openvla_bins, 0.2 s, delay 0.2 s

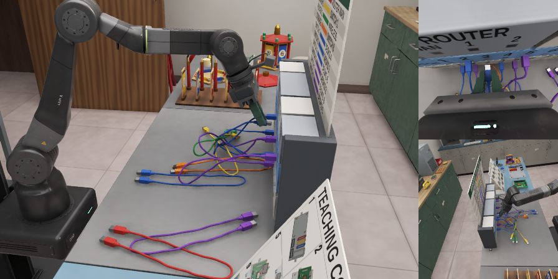R 142 -54 1030, 45 81 37, -16 48 -87, 13. Base. Camera 591, 0 -88 -48

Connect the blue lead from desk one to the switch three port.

131 128 128 128 125 131 1 128 128 128
